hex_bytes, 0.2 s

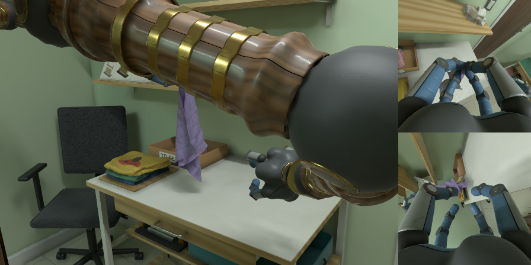R 164 368 860, -17 34 92, -65 67 -37, 49, tips 0 -34 179, 35 0 179, 0 34 179, -35 0 179. L -57 143 1224, 84 48 24, 53 -83 -19, 1, tips 0 11 175, 11 1 174, 2 -9 174, -10 0 174. Base. Camera 617, -1 28 96, 100 4 0

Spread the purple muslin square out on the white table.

800800800800800800C0080080080080080080080080080080080080080D8138047C7878951FFF800800800800800800800800800800800800800800800
